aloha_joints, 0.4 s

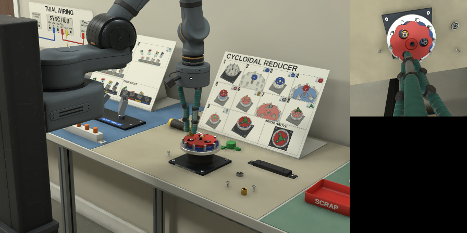R joints 10 6 33 139 -1 9 -55, 460 -95 118, 1 0 -100, 58 -81 0, 13. Torso joints 891. Base. Camera -650 -1079 655, 69 65 -32, 69 -72 1
[0.175, 0.098, 0.578, 2.426, -0.010, 0.154, -0.960, 0.10, 0.891, 0.000, 0.000, 0.000]

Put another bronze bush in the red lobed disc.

[0.174, 0.097, 0.601, 2.420, 0.001, 0.136, -0.960, 0.07, 0.891, 0.000, 0.000, 0.000]
